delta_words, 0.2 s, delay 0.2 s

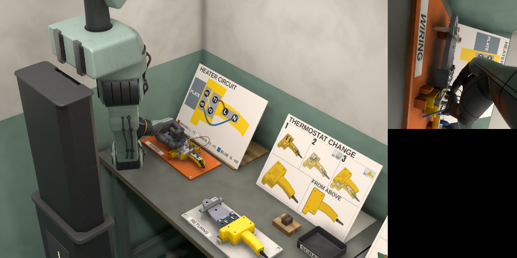R -51 1331 1913, 80 53 -28, 36 -5 93, 0, tips 22 45 129, 25 66 131, 8 54 75, -14 52 67. Camera 1396, 0 55 84, 100 1 0

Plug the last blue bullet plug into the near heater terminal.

R left 3 down 4 away 2 tipaway 0t504516491i504483489m500500500r500500500
